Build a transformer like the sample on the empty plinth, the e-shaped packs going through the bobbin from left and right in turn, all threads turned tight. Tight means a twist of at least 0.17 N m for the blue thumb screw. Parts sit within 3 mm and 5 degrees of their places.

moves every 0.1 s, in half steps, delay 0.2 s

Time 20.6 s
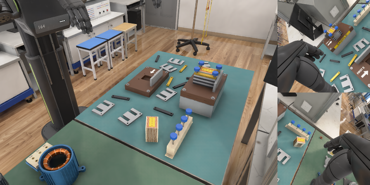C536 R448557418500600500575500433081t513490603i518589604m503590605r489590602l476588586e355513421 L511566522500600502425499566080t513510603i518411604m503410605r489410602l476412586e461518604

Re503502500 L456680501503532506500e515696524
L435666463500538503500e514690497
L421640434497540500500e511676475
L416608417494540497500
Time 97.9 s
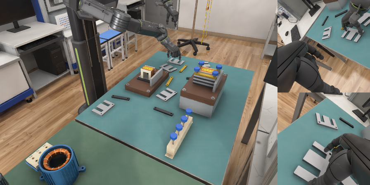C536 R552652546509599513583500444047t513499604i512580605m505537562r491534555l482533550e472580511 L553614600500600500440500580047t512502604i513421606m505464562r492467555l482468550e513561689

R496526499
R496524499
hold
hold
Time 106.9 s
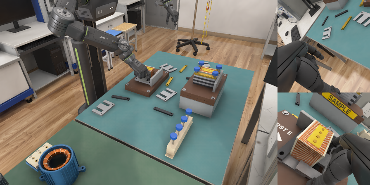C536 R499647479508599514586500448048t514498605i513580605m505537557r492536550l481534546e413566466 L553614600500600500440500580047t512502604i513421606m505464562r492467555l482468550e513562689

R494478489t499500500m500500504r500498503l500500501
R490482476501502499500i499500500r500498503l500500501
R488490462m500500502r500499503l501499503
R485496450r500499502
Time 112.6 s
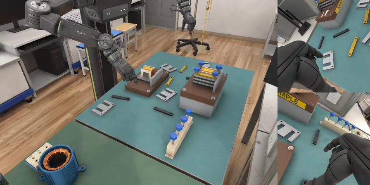C536 R484630446512598513570500429046t513499604i513580605m505537562r492534555l482533550e391557463 L571615557500600501460499592059t512511603i513415605m505464562r492467555l482468550e555561651

hold
hold
hold
hold
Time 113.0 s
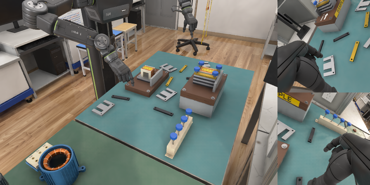C536 R481629443513598512568500426046t513499604i513580605m505537562r492534555l482533550e390557463 L572614552500600500464500593059t512511603i513415605m505464562r492467555l482468550e558561648

hold
hold
hold
hold
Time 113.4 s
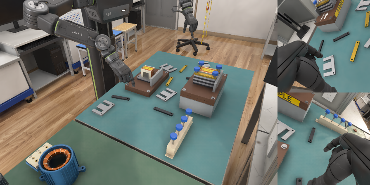C536 R482630443513598512568500426046t513499604i513580605m505537562r492534555l482533550e390557462 L573615551500600501464499593059t512511603i513415605m505464562r492467555l482468550e558561647

hold
hold
hold
R490490507499494501500 L496506490500502500500t501492501i500504500
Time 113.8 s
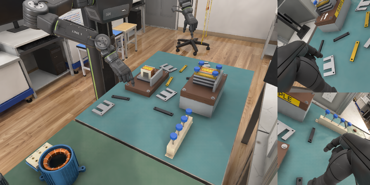C536 R482629443513598512568500426046t513499604i513580605m505537562r492534555l482533550e390557462 L572614551500600500464500593059t512511603i513415605m505464562r492467555l482468550e558561647

R482482513496488504500 L493516473500506500500t501489498i500510493
R466464522491474508500 L490536442500510500500t500486492i500510491
R450448532486462511500 L488554411500516500500t500488487i500507488
R438436539484452513500 L485572383499520499500t500489489i501507490
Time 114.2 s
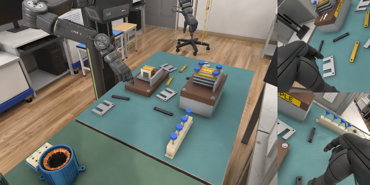C536 R480628443512599512569500428046t513499604i513580605m505537562r492534555l482533550e389557463 L572615550500600500465499594049t513504604i512421606m505464562r492467555l482468550e559562646

R433434543482450513500 L483584363499524499500t501489493i501510494
R445444538484456510500 L477592351499526499500t501489497i501510497
R457458528489468508500 L477596346499528499500t500497499i500503499
R476474518494480506500 L477596346499528499500t500492499i501507498m500500498r500499498l500500498
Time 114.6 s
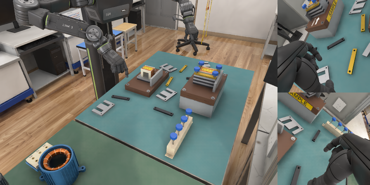C536 R472620448504600505584499445046t513499604i513580605m505537562r492534555l482533550e379554467 L570625534499600501474499597027t513488591i513433592m505464562r492467555l482468550e564572631

L478596347499528499500t500499500i500503500m500500501r500499500l500499500e481558339
R496494504 L481588361497526497500m500500501r500500501
L482580383497522497500i500501500m500500501l500500501
L486566418t500493498i501508497m500500498r500500499l500500499
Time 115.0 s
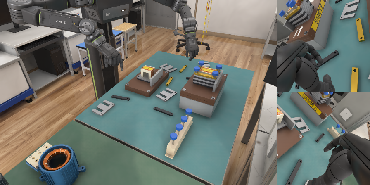C536 R467615452500600500591500458046t513499604i513580605m505537562r492534555l482533550e373554471 L567641510499600501489499599015t514480590i514441590m505464561r492466554l482467549e563584606

L492550452497508497500t500499500i500500501m500499500r499500500l500501500
L497532477m500500501r500500501
Lm500500501r500500501
hold
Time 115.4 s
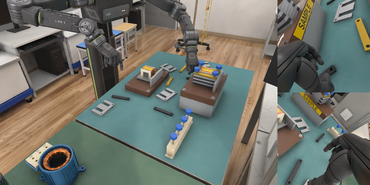C536 R466615452500600500591500458046t513499605i513580605m505537562r492534555l482533550e373554471 L565652494499600501499499600010t514478589i515445590m505463561r492466555l482467550e558590589

Li500499500
hold
hold
hold
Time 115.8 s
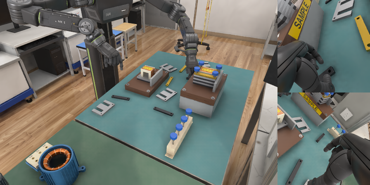C536 R466615452500600500591500458046t513499605i513580605m505537562r492534555l482533550e373554471 L565655492500600500499500600015t514480590i514441592m505463562r492466556l482468550e557591587

hold
hold
R501498504
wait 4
L497506503
L497514503
L497522506
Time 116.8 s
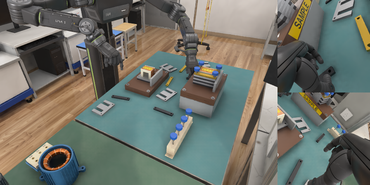C536 R467614452500600500591500458046t513499605i513580605m505537562r492534555l482533550e373554471 L565655492500600500499500600015t514480590i514441592m505463562r492466556l482468550e557591587

L499528504499502501500
L499528504
L497524503
L500516503
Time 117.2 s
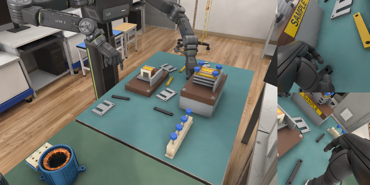C536 R467614452500600500591500458046t513499605i513580605m505537562r492534555l482533550e373554471 L565658493500600500499500600015t514480590i514441592m505463562r492466556l482468550e557592587

hold
hold
hold
hold
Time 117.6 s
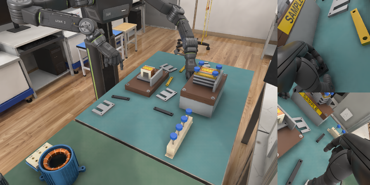C536 R467614452500600500591500458046t513499605i513580605m505537562r492534555l482533550e373554471 L564661493499600499500501600015t514480590i514441591m505463562r492466556l482468550e555593586

Lt500496501i500504501
L499502504
Li500504500
Lt501497500i501505501
hold
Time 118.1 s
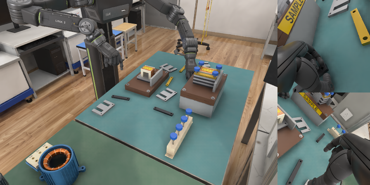C536 R467614452500600500591500458046t513499605i513580605m505537562r492534555l482533550e373554471 L564660493500600499500501600011t514477591i514444591m505464562r492466556l482468550e555593586

Lt501498500i501504501
Lt500498500i500505500
Lt500501500i499500500
Lt501494497i501506497m500500499r500500498l500499499
Lt502487493i503512492m500500497l501500498
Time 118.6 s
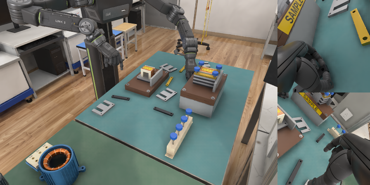C536 R467615452500600500591500458046t513499605i513580605m505537562r492534555l482533550e373554471 L564660492500600499500501600006t514475591i515449592m505464562r492466556l482468550e555593586

Lt502482490i503517489r500500497l501500498
Li503517490m500500497l501500498
Lt501482490i502518489m500500497r500500498l501500498
Lr500500498l501500498
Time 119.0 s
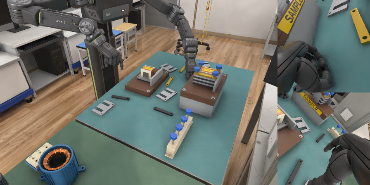C536 R467614452500600500591500458046t513499605i513580605m505537562r492534555l482533550e373554471 L564661493500600499500501600005t515474590i517449591m505464560r492466553l482467548e555594586

L500498503m500500497r500500498l500500498
L500492503
L500482503m500500498r500500498l500500498
L500470503m500500498r500500498
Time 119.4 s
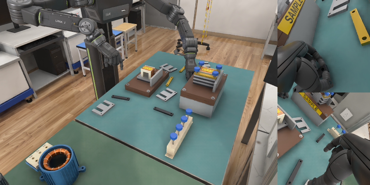C536 R467614452500600500591500458046t513499605i513580605m505537562r492534555l482533550e373554471 L564661493500600499500501600004t515474590i516449591m505463556r492466551l483467546e555594586

L499454501
L493438501
L487430501501502499500m500499499r500499499l500499499
L482430498501504499500
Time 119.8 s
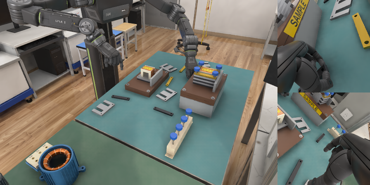C536 R467614452500600500591500458046t513499605i513580605m505537562r492534555l482533550e373554471 L564656493500600500500500600004t515474590i516450592m505463554r492467549l482467544e557592587

L469436497501506499500e514472500
L452444494501510499500e511474494
L429450491501516499500i504518487r500499499l500499499
L403456487504522499500
